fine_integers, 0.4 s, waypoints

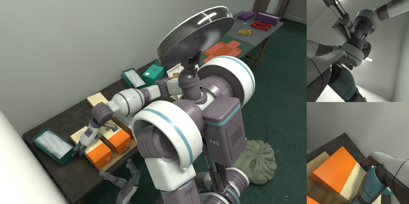R 549 252 95, 32 -11 -94, 0 99 -11, 119, tips 24 -11 153, 30 134 152, 5 132 153. L 215 305 306, 56 15 82, 60 61 -52, 119, tips 21 14 152, 30 -130 154, 6 -130 154. Base. Camera -184 508 1100, 49 -52 -70, -73 -69 0
54917,25218,9511,-266,28068,-1602,11900,2441,-1076,15271,2981,13371,15189,529,13192,15331,21498,30485,30560,-4091,4844,-8332,11900,2139,1365,15190,2993,-12973,15355,577,-13025,15445,0,0,0

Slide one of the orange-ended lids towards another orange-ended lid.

55043,24355,10146,-651,27832,-3886,11900,2141,-1676,14971,2981,13371,15089,614,13409,15221,21510,30593,30514,-4096,4849,-8335,11900,2133,1348,15195,2994,-12955,15362,577,-13005,15449,7,6,-3
